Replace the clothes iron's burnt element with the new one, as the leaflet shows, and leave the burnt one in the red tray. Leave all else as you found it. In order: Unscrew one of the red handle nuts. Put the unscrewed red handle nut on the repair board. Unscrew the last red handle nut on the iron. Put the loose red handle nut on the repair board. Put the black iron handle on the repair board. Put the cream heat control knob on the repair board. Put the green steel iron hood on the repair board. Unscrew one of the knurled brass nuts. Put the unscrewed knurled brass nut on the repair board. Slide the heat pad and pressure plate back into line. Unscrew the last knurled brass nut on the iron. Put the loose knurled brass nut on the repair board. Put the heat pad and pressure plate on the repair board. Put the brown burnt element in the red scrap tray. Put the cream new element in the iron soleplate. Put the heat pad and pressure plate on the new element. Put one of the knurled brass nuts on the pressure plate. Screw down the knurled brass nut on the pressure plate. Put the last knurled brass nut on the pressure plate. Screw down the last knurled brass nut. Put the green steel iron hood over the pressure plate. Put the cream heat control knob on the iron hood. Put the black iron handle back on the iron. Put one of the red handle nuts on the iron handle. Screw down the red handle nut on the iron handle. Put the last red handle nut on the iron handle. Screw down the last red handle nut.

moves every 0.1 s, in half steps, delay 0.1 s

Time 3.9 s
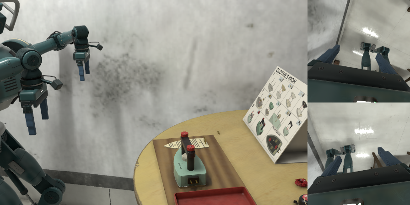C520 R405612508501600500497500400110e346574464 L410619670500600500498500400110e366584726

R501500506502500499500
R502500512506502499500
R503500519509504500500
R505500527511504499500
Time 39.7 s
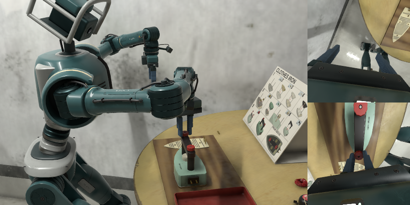C520 R524638539501600500410501456025e505579466 L493619637500600500511500401110e442584687

R500500500500384500500
R500498500500382500500
R500498500500382500500
R500498500500384500500e500502500
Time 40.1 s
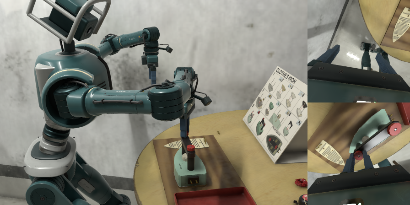C520 R524638539501600500476500403025e506580466 L493619637500600500511500401110e442584687

R500498500500384500500
R500498500500382500500
R500498500500382500500e500500500
R500498500500382500500
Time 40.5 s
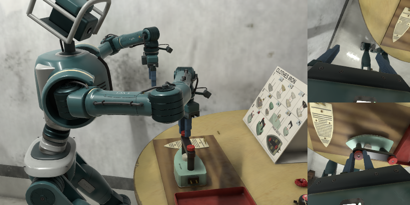C520 R524638539501600500560499420025e506581466 L493619637500600500511500401110e442584687

R500498500500382500500
R500496500501384502500
R500496500501384502500e500500500
R500496500502382499500
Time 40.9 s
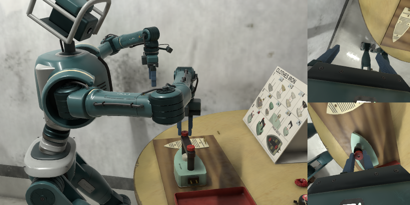C520 R524638539501600500600499496025e506583466 L493619637500600500511500401110e442584687

R500496500502382499500
R500496500500382500500e500498500
R500496500500384500500
R500496500502384499500
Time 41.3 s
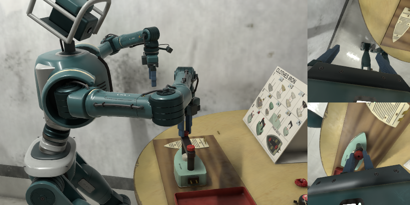C520 R524638539500600500566500575025e506583465 L493619637500600500511500401110e442584687

R500496500502382499500
R499498498500382500500e500500500
R500500500500382500500
R500500500500382500500
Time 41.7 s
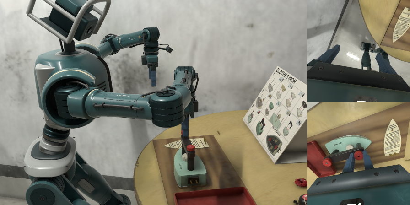C520 R524637538500600500484500599025e506584465 L493619637500600500511500401110e442584687

R500502500500392500500e501504502
R500500500500432500500
R500498500500476500500
hold
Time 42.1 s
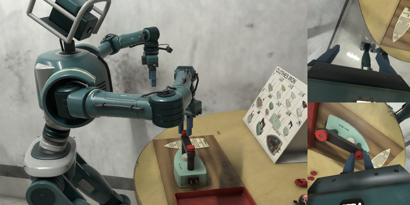C520 R524637538500600500422500563025e506584465 L493619637500600500511500401110e442584687

hold
R500494500
R500486500
R500484500
